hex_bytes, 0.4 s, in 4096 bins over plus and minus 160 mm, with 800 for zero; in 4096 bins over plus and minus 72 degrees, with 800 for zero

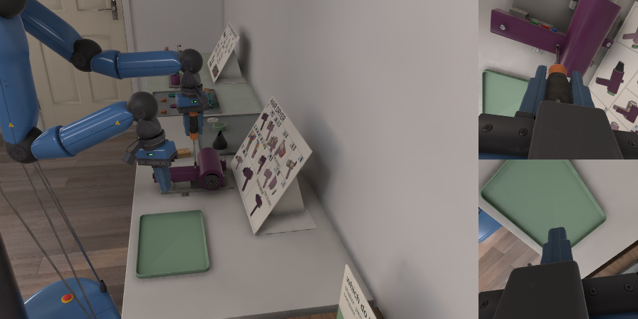R -189 616 954, 18 98 -1, 92 -17 -35, 0. L -141 592 1242, 0 100 1, 96 0 29, 30. Base. Camera 802, 0 49 87, 100 -1 0

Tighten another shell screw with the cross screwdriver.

800800800800800800FFF7FB7FA84D7FB804A70FFF800800800
